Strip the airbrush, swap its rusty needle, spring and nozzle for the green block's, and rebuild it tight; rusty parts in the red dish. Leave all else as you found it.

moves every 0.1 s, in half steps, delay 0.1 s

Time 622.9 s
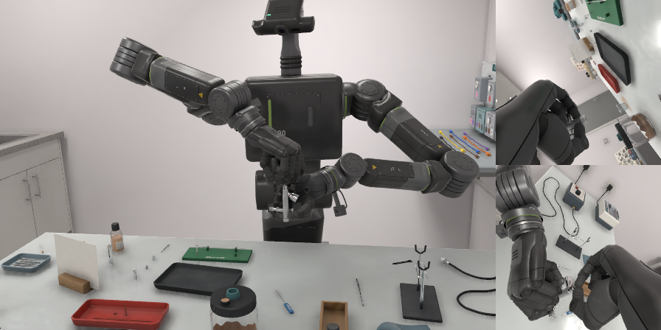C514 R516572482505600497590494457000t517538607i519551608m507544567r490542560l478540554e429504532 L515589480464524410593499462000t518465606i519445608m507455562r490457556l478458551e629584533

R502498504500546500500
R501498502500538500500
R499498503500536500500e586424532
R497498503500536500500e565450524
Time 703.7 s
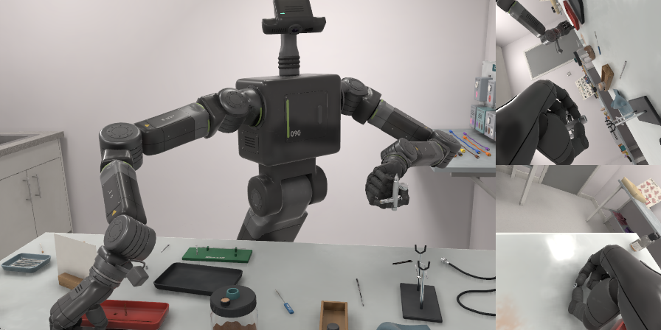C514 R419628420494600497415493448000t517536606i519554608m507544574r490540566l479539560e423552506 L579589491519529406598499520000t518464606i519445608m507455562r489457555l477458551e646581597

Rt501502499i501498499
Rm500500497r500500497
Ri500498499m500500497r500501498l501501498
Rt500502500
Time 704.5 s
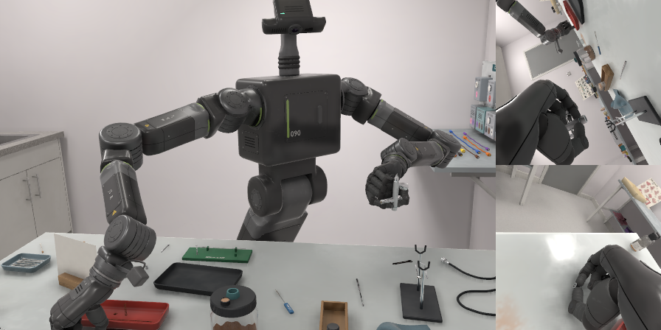C514 R419628420494600497415493448000t518536606i519553607m507544569r490541561l479540555e423552506 L579589491519529406598499520000t518464606i519445608m507455562r489457555l477458551e646581597

hold
hold
hold
hold
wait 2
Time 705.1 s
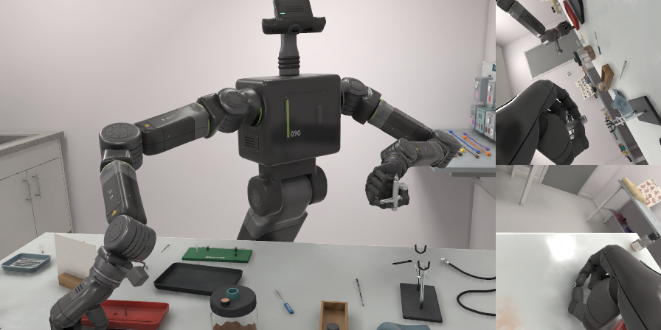C514 R419628420494600497415493448000t517536606i519553607m507544569r490541560l479540555e423552506 L579589491519529406598499520000t518465606i519445608m507455562r489457555l477458551e646581597

hold
hold
hold
hold
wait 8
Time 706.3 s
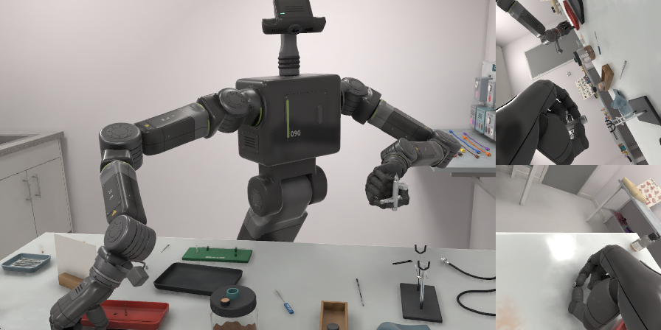C514 R419628420494600497415493448000t518536606i519553607m507544569r490541560l479540555e423552506 L579589491519529406598499520000t518465606i519445608m507455562r489457555l477458551e646581597

hold
hold
hold
hold
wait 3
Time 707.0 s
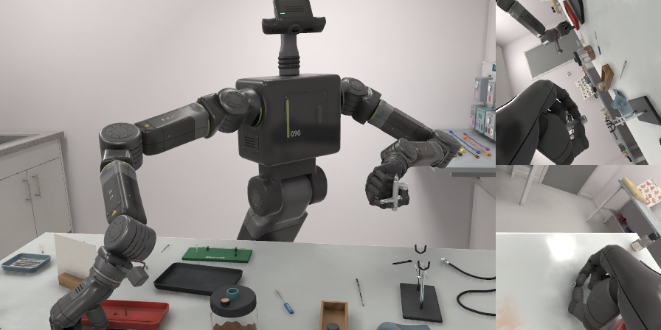C514 R419628420494600497415493448000t518536606i519553607m507544569r490541560l479540555e423552506 L579589491519529406598499520000t518465606i519445608m507455562r489457555l477458551e646581597

R500492502
R502484502
R505470505t500502499i500498500
R510456510500496500500
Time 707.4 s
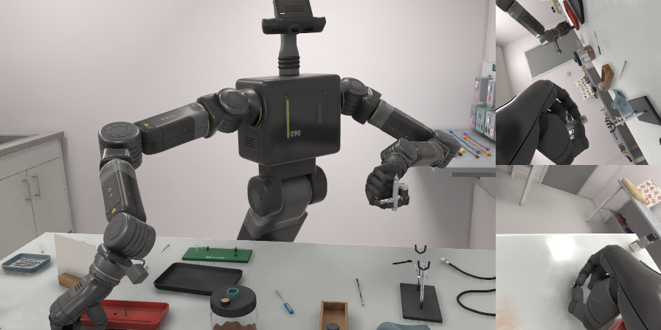C514 R419626420494600497415494448000t518536606i519553607m507544569r490541560l479540555e423551506 L579589491519529406598499520000t518465606i519445608m507455562r489457555l477458551e646581597

R524446525500488500500
R542440540500480500500
R559436557500472500500
R572434567500468498500
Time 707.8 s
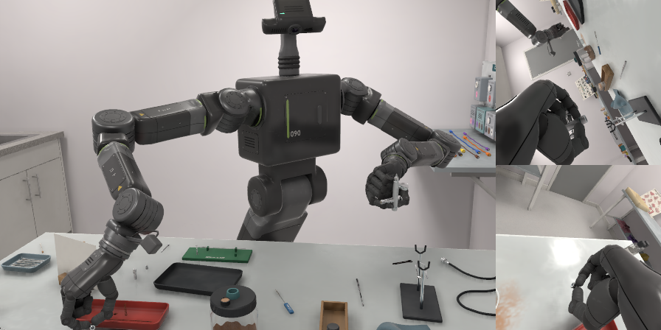C514 R426616426494600496420493440000t517536606i519553608m507544569r490541560l479540555e418544511 L579589491519529406598499520000t518465606i519445608m507455562r489457555l477458551e646581597

R577434572500464498500
R577436572502464498500
R579436571502464500500
R584436567500464500500
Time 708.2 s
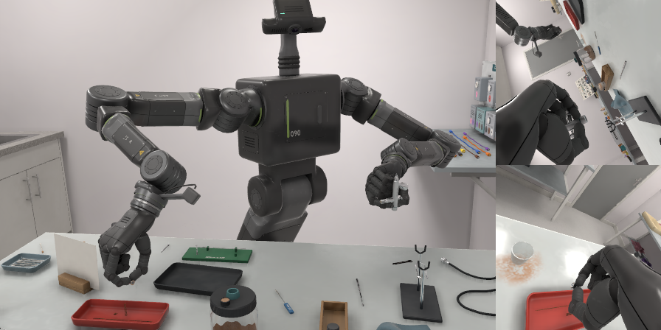C514 R441602440496600495438494422000t517536606i519553608m507544569r490541560l479540555e413530520 L579589491519529406598499520000t518465606i519445608m507455562r489457555l477458551e646581597

R591440561500462498500
R601446552502462498500
R612452542502460498500
R618456535500460498500
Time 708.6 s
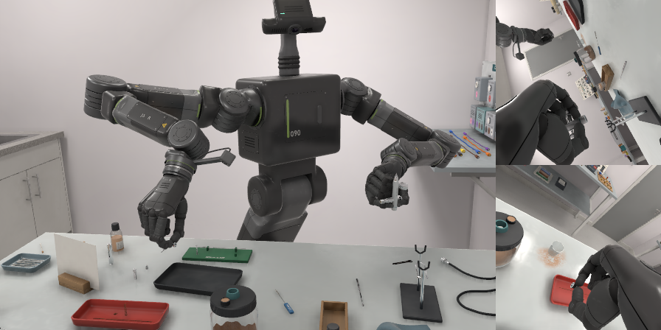C514 R460591452497600494461494408000t517536606i519553608m507544569r490541560l479540555e411524526 L579589491519529406598499520000t518465606i519445608m507455562r489457555l477458551e646581597

R620458533500460500500
R622458533500460500500
R622458533500462500500
R622458533500462498500
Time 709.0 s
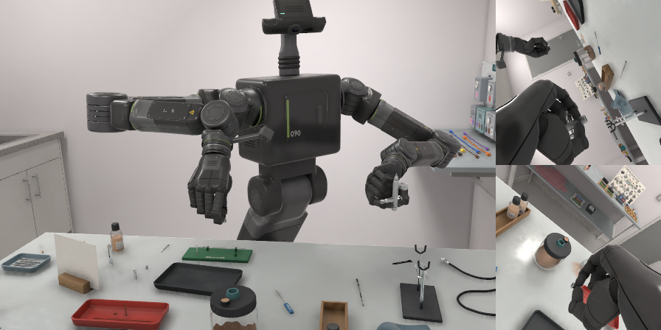C514 R485582459499600493488493401000t517536606i519553608m507544569r490541560l479540555e413532518 L579589491519529406598499520000t518465606i519445608m507455562r489457555l477458551e646581597

R620462533502460498500e565580420
R618468535500458500500
R614474536500460500500
R609482539500460500500
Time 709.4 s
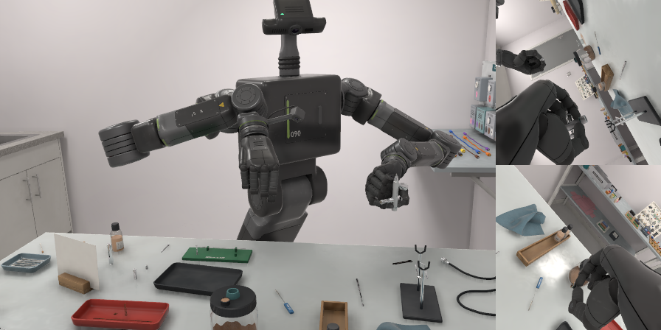C514 R509575466501600494517494402000t517536606i519553608m507544569r490541560l479540555e426549502 L579589491519529406598499520000t518465606i519445608m507455562r489457555l477458551e646582597

R605486539500460500500
R607488541500458498500
R605488539500460498500 Lt503480489
R605488541500460498500
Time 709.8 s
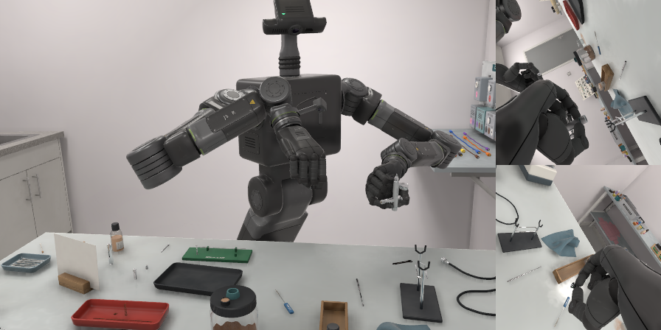C514 R531573474503600495545494411000t517536606i519553608m507544569r490541560l479540555e445558490 L579589491519529406598499520000t518465606i519445608m507455562r489457555l477458551e646582597

R605486541500458500500
R605486541500458500500e590502473
R605488541500460498500
R603488540500460498500
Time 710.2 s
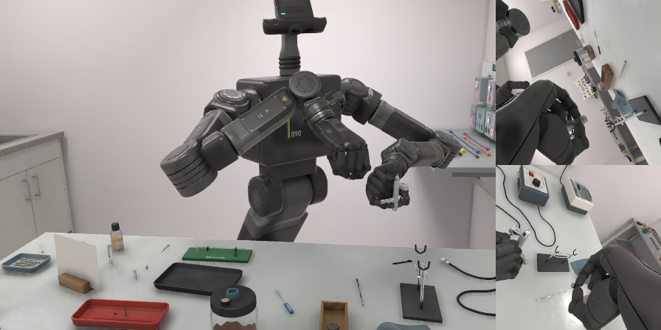C514 R553570482504600496569494428000t517536606i519553608m507544569r490541560l479540555e465560483 L579589491519529406598499520000t518465606i519445608m507455562r489457555l477458551e646582597

R597488539500462498500
R585488535500466498500
R565492525500474498500
R542494517500482498500
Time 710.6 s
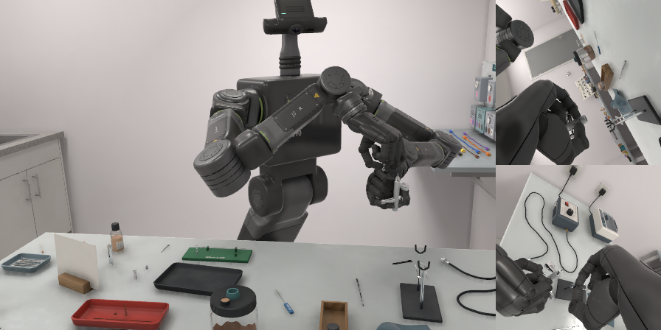C514 R573568489505600498585494448000t517536606i519553608m507544569r490541560l479540555e483560480 L579589491519529406598500520000t518465606i519445608m507455562r489457555l477458551e646582597

R517496509
hold
R498498502
hold
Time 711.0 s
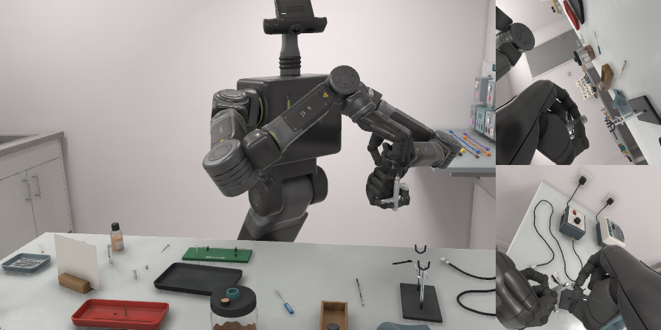C514 R577568491506600498588494453000t517536606i519553608m507544569r490541560l479540555e487560480 L579589491519529406598500520000t518465606i519445608m507455562r489457555l477458551e646582597

hold
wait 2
R496498501
hold
hold
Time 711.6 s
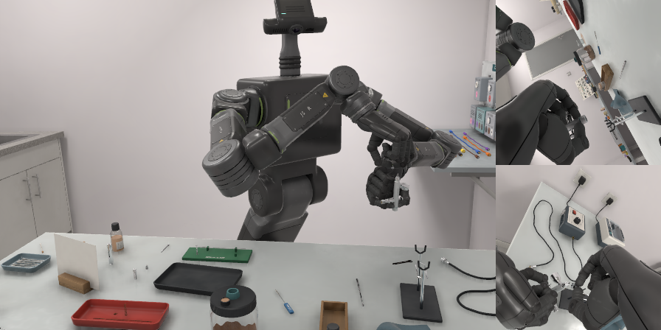C514 R576568490506600498588494453000t517536606i519553608m507544569r490541560l479540555e487560480 L579589491519529406598500520000t518465606i519445608m507455562r489457555l477458551e646582597

hold
R497496504494494497500
R497496504488486490500
R497492506477474480500r499500501l500500501
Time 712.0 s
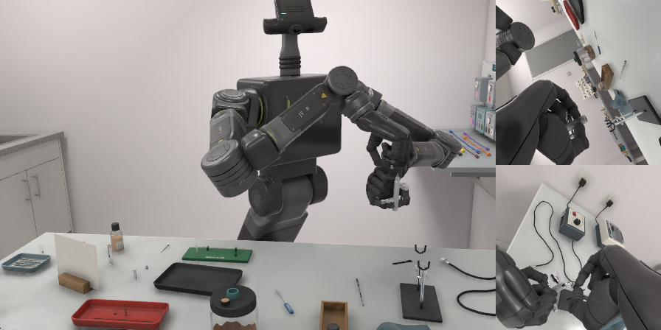C514 R576568490508600496589491455000t517536606i519553608m507544569r490541560l479540555e486560480 L579589491519529406598500520000t518465606i519445608m507455562r489457555l477458551e646582597

R495492507468462472500t500501500m500500501
R493490507463456467500
R493492507461452465500r500500501
R495492505460450463500l501500501
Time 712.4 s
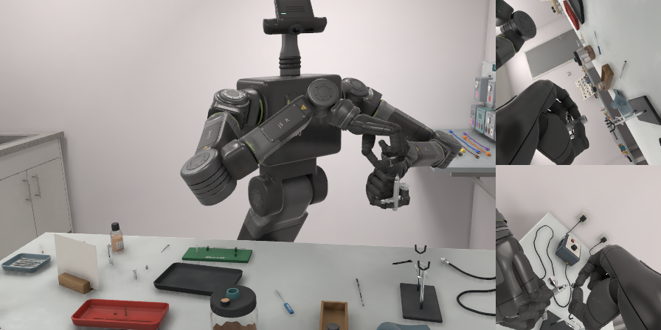C514 R576566491531593479593466485000t517536606i519553608m507544569r490541561l478540556e475565482 L579589491519529406598500520000t518465606i519445608m507455562r489457555l477458551e646582597

R497494506460450463500m499500501r500500501
R499496506460450463500
R499496506461450465500e432482519
R499496504467460470500m500500501e448462507
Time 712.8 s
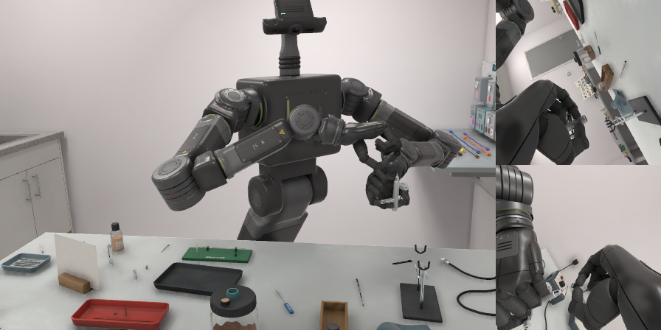C514 R577565491562573472578446531000t517536606i519553608m506544570r490541562l479540557e458570488 L579589491519529406598500520000t518465606i519445608m507455562r489457555l477458551e646581597

R500494502474470475500r500500501
R500496502479474480500e487500506
R502498500479474480500e505544515
R504498503476470477500e525590529
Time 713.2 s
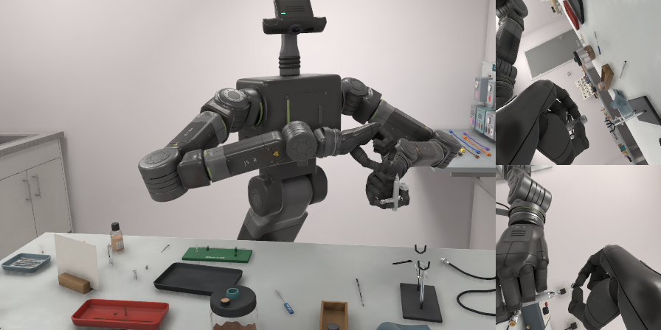C514 R577564491579556475559442556000t517536606i519553608m506543571r490541563l479540557e450565489 L579589491519529406598500520000t518465606i519445608m507455562r489457555l477458551e646581597

R504498503470464472500e548614539
R502498502465458469500
R502500500461454467500
R504500501458452462500
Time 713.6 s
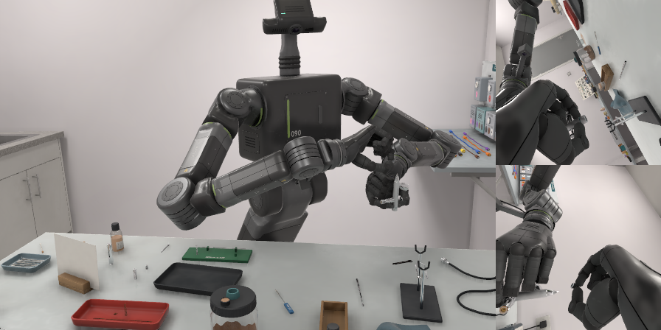C514 R578563492593535489530448580000t517536606i519553608m506543571r490541563l479540557e458584496 L579589491519529406598500520000t518465606i519445608m507455562r489457555l477458551e646581597

R506500501458450462500
R508500501458450464500
R510500500458450464500
R510504500463456469500
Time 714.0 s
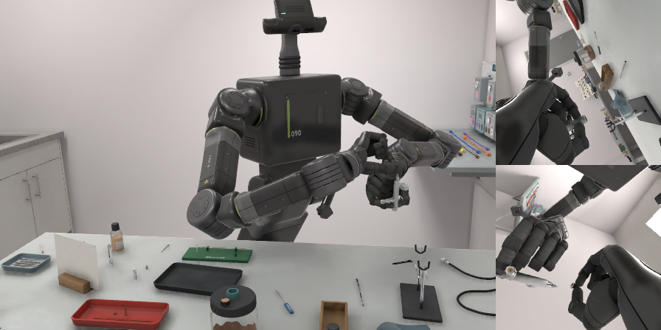C514 R579563492598510516487472595000t517536606i519553608m506543571r490541563l479540557e475592497 L579589491519529406598500520000t518465606i519445608m507455562r489457555l477458551e646581597

R508510501472466477500
R504512503480478484500
R502512502489488492500
R500508502
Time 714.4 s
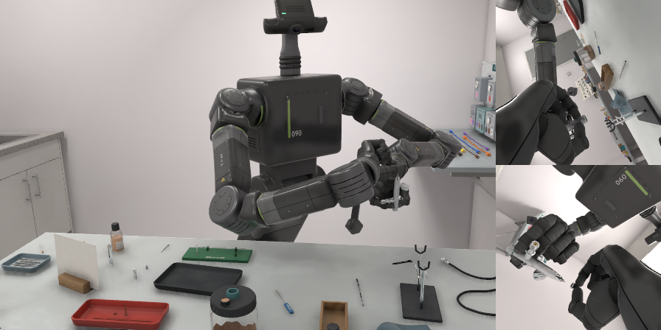C514 R581565493593499536464493593000t517536606i519553608m506543571r490541563l479540557e488589495 L579589491519529406598500520000t518465606i519445608m507455562r489457555l477458551e646582597

hold
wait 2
R500498502
R500500502
R500502502500500502500e494494497
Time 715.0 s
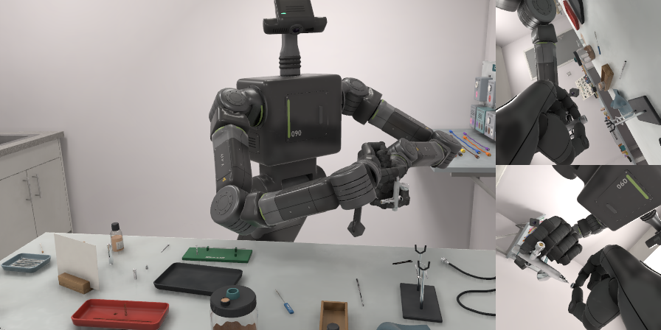C514 R581566493593499537463493593000t517536606i519553608m506543571r490541563l479540557e489589495 L579589491519529406598500520000t518465606i519445608m507455562r489457555l477458551e646582597

R499504504
R500506502
R500508502
R500506502
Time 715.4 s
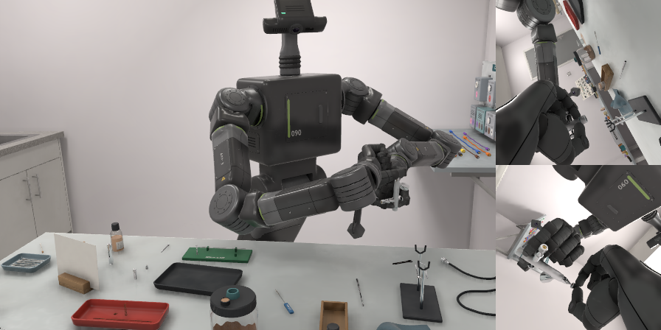C514 R581567493593500537463493593000t517536606i519553608m506543571r490541563l479540557e488589494 L579589491519529406598500520000t518465606i519445608m507455562r489457555l477458551e646581597

hold
R499500504
R499500504
hold
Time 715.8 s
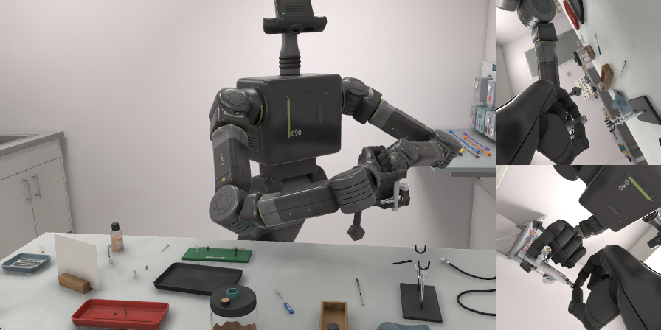C514 R581568493593500537463493593000t517536606i519553608m506543571r490541563l479540557e488589495 L579589491519529406598500520000t518465606i519445608m507455562r489457555l477458551e646581597

hold
hold
R498498502
hold
R498500502
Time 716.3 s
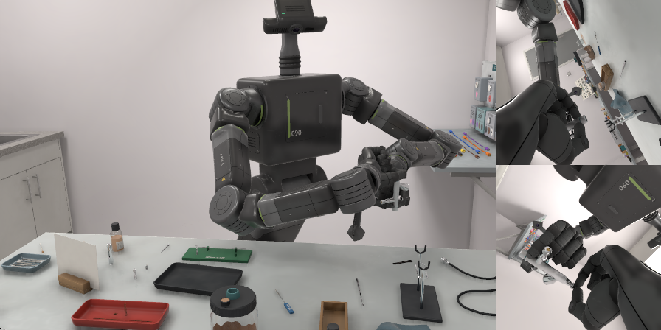C514 R581568493593500537463493593000t517536606i519553608m506543571r490541563l479540557e488589495 L579589491519529406598500520000t518465606i519445608m507455562r489457555l477458551e646581597

hold
hold
R500500502
R500502502l500499500
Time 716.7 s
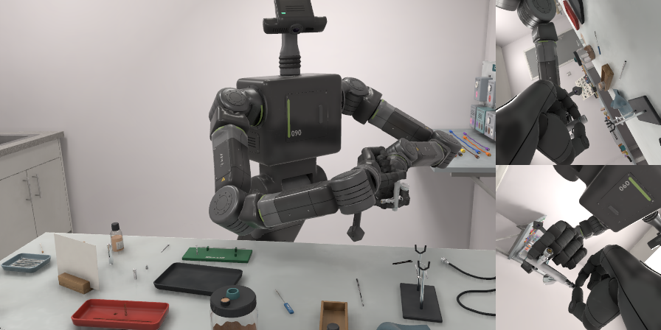C514 R581568493593500537463493593000t517536606i519553608m506543571r490541563l479540557e488589495 L579589491519529406598500520000t518465606i519445608m507455562r489457555l477458551e646581597

hold
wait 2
Ri500499500
Rt500501500i500499500
Rt500499500i500501500
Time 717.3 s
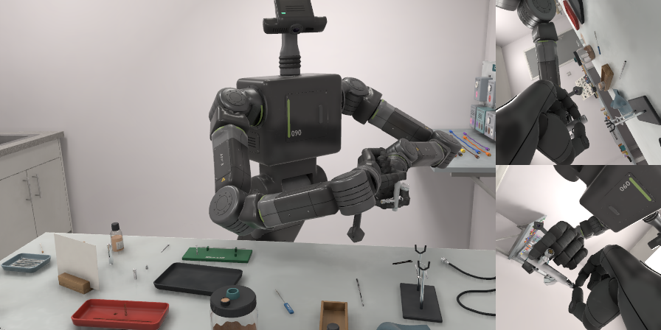C514 R581569493593500537463493593000t517536606i519553608m506543571r490541563l479539557e488589495 L579590491519529406598500520000t518465606i519445608m507455562r489457555l477458551e646581597

Rt500498500i500502500
Rt500497500i500503500
Rt500496500i499504500
Rt500494500i499508499m500500502r500500501l500500501
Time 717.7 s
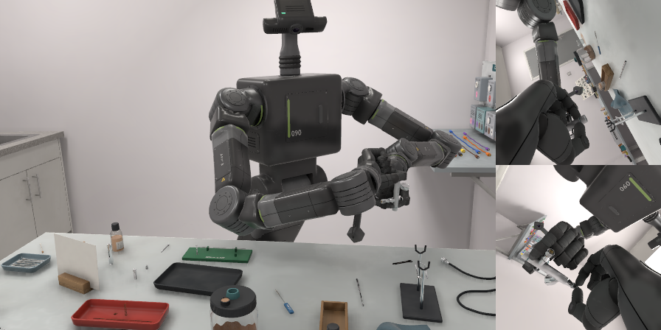C514 R581569493593500537463493593000t517535606i519555608m506544571r490541563l479539557e488589495 L579589491519529406598500520000t518465606i519445608m507455562r489457555l477458551e646581597

Rt500497500r500500502l500500502
Rm500500502
Rm500500502
Rr500499501l501500501
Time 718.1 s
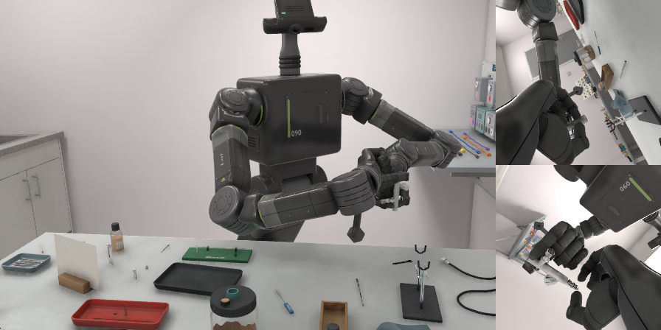C514 R581569493593500537463493593007t517531606i518563607m506543573r490541565l478539559e488589495 L579589491519529406598500520000t518465606i519445608m507455562r489457555l477458551e646581597

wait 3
R498496502
R494494501
R488492498
R482492497
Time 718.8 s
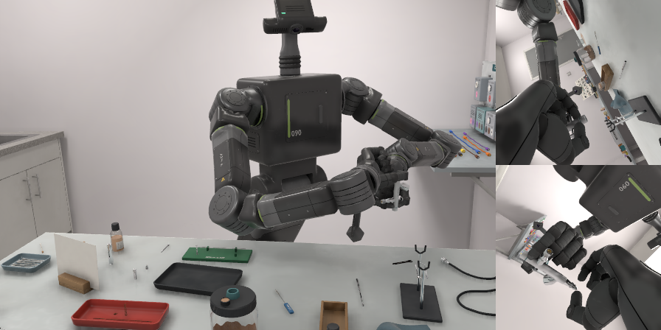C514 R580568493593500537463493593007t517531606i518563607m506543574r490540566l479539559e488589495 L579589491519529406598500520000t518465606i519445608m507455562r489457555l477458551e646581597

R482492497
R486492498
R492494499
hold
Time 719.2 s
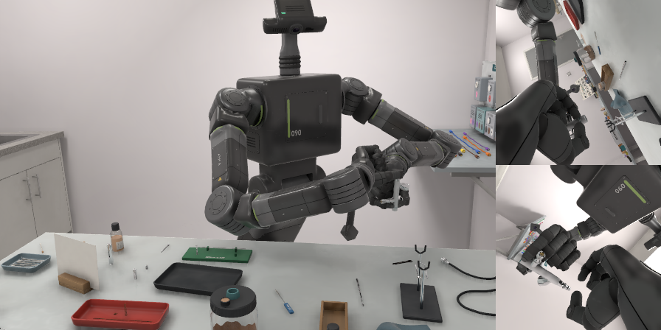C514 R577567492593500537463493593007t517531606i518563607m506543574r490540566l479539559e486589495 L579589491519529406598500520000t518465606i519445608m507455562r489457555l477458551e646581597

hold
hold
B500500493
B500500481
B500500466
